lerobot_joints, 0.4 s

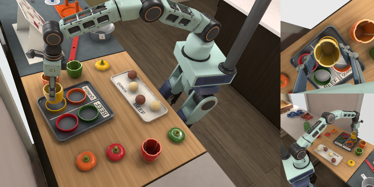R joints -16 61 -14 50 12 62 7, 729 111 118, 14 -1 -99, -4 -100 0, 73. Torso joints 418. Base. Camera 617 839 872, -25 -64 -73, -96 23 12
{"j1.pos": -15.6, "j2.pos": 60.6, "j3.pos": -14.2, "j4.pos": 50.2, "j5.pos": 12.0, "j6.pos": 62.4, "j7.pos": 6.6, "grip.pos": 53, "t1.pos": 417.8, "forward.pos": 0.0, "left.pos": 0.0, "turn_left.pos": 0.0}

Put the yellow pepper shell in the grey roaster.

{"j1.pos": -15.5, "j2.pos": 63.4, "j3.pos": -13.7, "j4.pos": 51.2, "j5.pos": 12.2, "j6.pos": 58.6, "j7.pos": 6.5, "grip.pos": 51, "t1.pos": 417.8, "forward.pos": -0.1, "left.pos": 0.1, "turn_left.pos": 0.0}
